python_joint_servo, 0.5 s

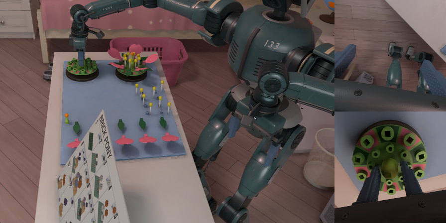R joints 96 78 -110 65 -83 78 -160, 415 -617 69, 0 0 -100, 55 84 0, 34. L joints 119 57 -101 110 -71 97 -127, 409 252 257, 0 0 -100, 0 -100 0, 110. Torso joints 366. Base. Camera 1037 584 858, -55 -57 -61, -77 63 10
right.servo_j([1.676, 1.361, -1.919, 1.141, -1.448, 1.354, -2.797])
right.gripper.move(0.034)
left.servo_j([2.070, 0.991, -1.764, 1.921, -1.238, 1.692, -2.217])
left.gripper.move(0.110)
torso.move(0.366)
base.move(0.000, 0.000, 0.000)

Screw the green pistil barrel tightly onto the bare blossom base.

right.servo_j([1.675, 1.362, -1.918, 1.143, -1.450, 1.354, -2.816])
right.gripper.move(0.002)
